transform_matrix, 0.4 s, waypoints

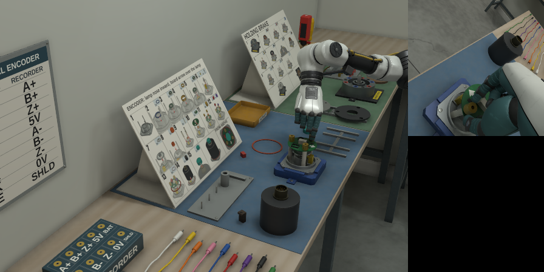R 473 -363 114, 0 -1 -100, 51 86 -1, 11, tips 15 29 124, 15 65 125, 7 45 70, -10 39 63, -22 40 58. Base. Camera 1256 756 797, -33 -82 -46, -93 37 0
matrix: -0.857 0.515 -0.003 0.473 0.515 0.857 -0.005 -0.363 -0.001 -0.006 -1.000 0.114; gripper: 0.011; thumb: 0.015 0.029 0.124; index: 0.015 0.065 0.125; middle: 0.007 0.045 0.070; ring: -0.010 0.039 0.063; little: -0.022 0.040 0.058
base: 0.000 0.000 0.000

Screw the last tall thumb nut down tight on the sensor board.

matrix: -0.983 0.183 0.003 0.474 0.183 0.983 0.001 -0.363 -0.003 0.001 -1.000 0.111; thumb: 0.014 0.028 0.124; middle: 0.007 0.045 0.073; ring: -0.010 0.039 0.065; little: -0.021 0.040 0.058
